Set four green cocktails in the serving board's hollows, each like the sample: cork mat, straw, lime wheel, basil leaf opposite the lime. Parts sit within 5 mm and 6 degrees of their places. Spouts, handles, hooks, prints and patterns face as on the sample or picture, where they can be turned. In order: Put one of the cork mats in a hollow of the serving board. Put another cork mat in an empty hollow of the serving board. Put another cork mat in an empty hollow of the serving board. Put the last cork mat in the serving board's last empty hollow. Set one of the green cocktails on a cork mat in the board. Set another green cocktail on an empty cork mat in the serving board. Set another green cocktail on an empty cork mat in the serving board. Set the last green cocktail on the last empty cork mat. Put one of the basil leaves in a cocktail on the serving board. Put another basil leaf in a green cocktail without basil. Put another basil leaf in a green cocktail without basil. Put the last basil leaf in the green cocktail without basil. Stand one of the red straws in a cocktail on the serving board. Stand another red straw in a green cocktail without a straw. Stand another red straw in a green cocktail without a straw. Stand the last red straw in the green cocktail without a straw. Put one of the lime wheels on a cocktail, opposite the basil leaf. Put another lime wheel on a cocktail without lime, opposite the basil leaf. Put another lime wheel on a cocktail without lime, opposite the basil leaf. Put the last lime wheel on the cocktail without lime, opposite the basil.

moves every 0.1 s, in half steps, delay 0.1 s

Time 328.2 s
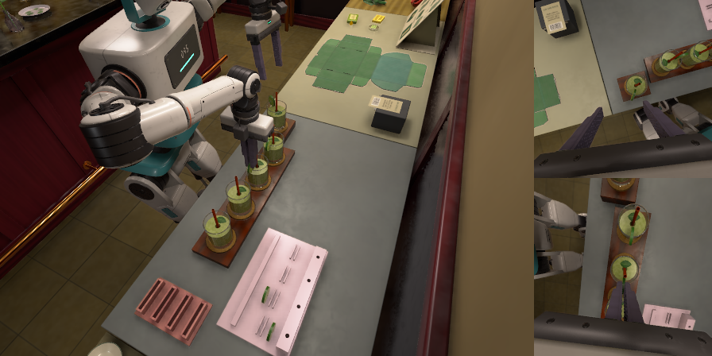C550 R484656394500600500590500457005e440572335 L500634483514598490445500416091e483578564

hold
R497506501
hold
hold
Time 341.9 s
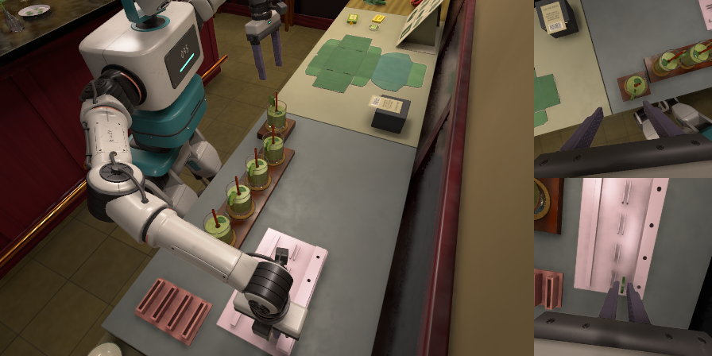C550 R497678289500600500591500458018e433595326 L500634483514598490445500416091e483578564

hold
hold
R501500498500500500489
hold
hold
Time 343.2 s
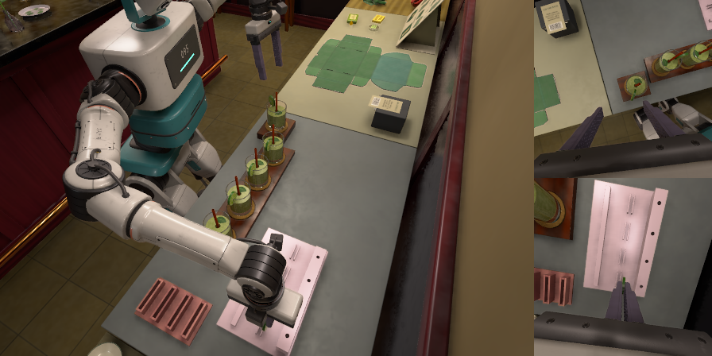C550 R494668294501600500591499459005e425590323 L500634483514598490445500416091e483578564

R442452579
R442454581
R440460585
R440466585
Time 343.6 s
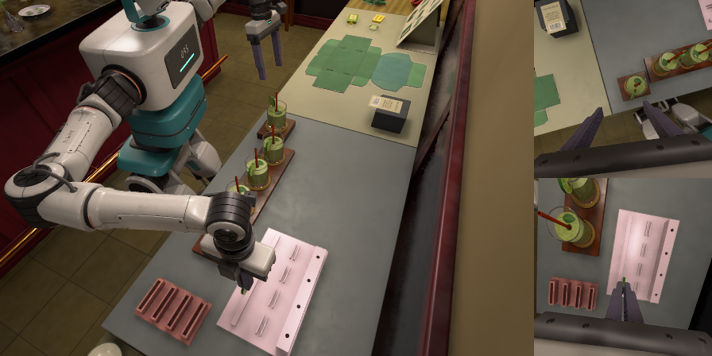C550 R482657311501600499591499459005e406590320 L500634483514599490445500416091e483578564

R437472586
R438478588
R440482585
R443486578503502503500
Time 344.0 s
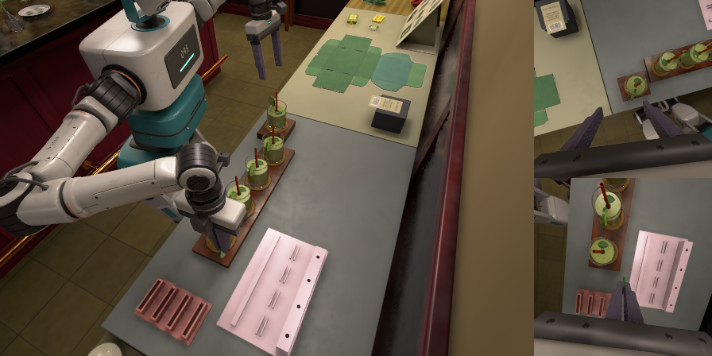C550 R469650329501600499591498459005e395595319 L500634483514599490445500416091e483578564

R458496555
R474504532
R487508514
R494508504
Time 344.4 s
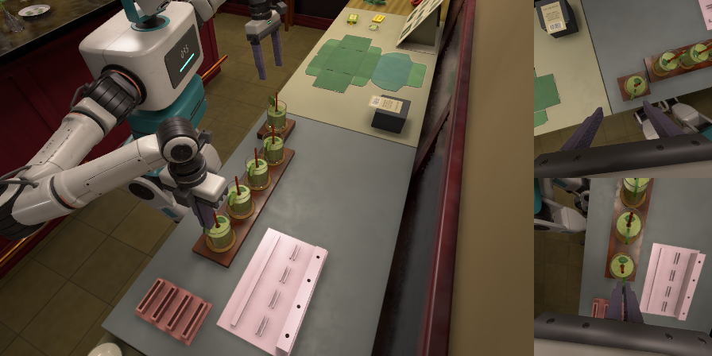C550 R460649342501600499591499458005e390599320 L500634484514598490445500416091e483578564

R498506499
hold
hold
hold
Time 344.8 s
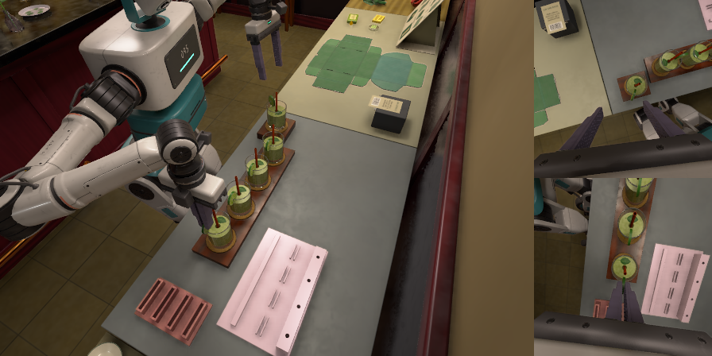C550 R459650342500600500591500458005e389599320 L500634483514598490445500416091e483578564

R499510502
R497520501500502500500
R497524501
R500526500
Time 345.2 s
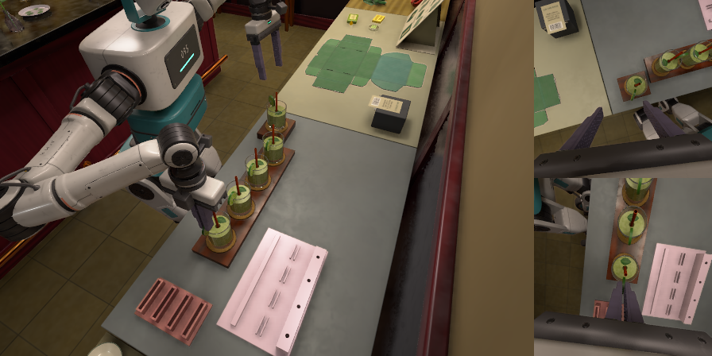C550 R458653342500600500590500457005e388600320 L500634483514598490445500416091e483578564

R500524500
R500522500500500500513
hold
hold
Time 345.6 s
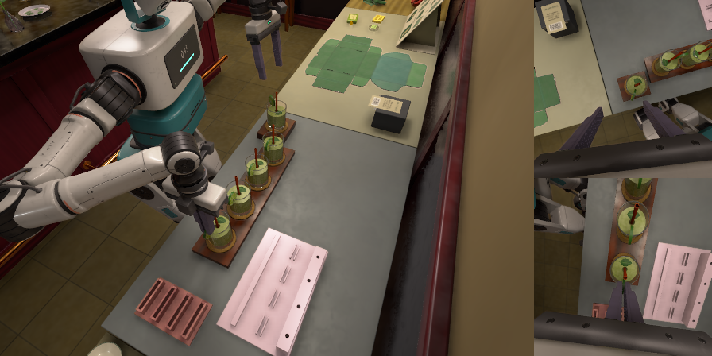C550 R459658342500600500590500457005e388601320 L500634484514598490445500416091e483578564

R500504500
hold
hold
hold
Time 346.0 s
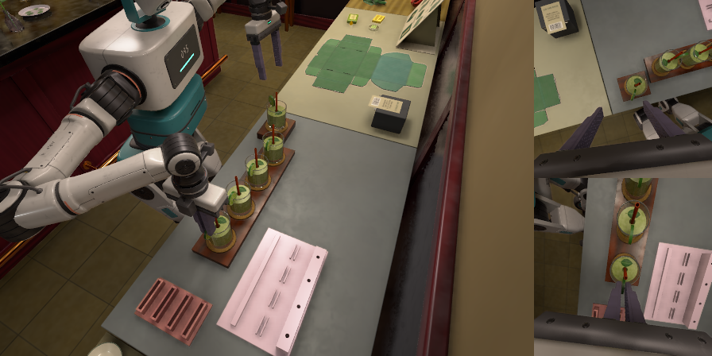C550 R459658342500600500590500457018e388601320 L500634484514598490445500416091e483578564

hold
R500492500
R500462500
R500438500
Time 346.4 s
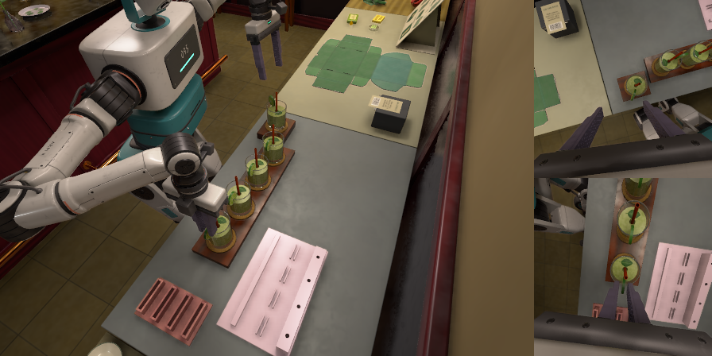C550 R458658342500600500590500457018e388601320 L500634483514598490445500416091e483578564

R500452500
hold
hold
R500502500500500500482
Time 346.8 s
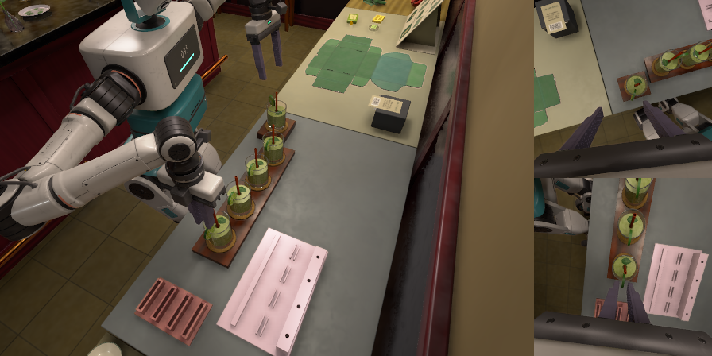C550 R458649342500600500590500457018e389599320 L500634483514598490445500416091e483578564

hold
hold
hold
hold
hold
